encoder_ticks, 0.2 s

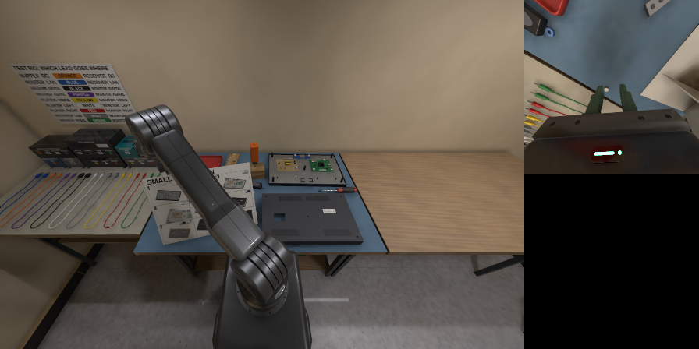R joints -48 64 51 9 64 90, 535 471 90, -10 10 -99, -72 -69 0, 29. Torso joints 513. Base. Head 0 45. Camera -87 3 757, 71 0 -71, 0 -100 0
1507,2781,2631,2151,2777,3068,29,513,0,0,2048,2049,2560

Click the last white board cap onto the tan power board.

1478,2820,2587,2173,2775,3088,29,513,0,0,2048,2048,2560
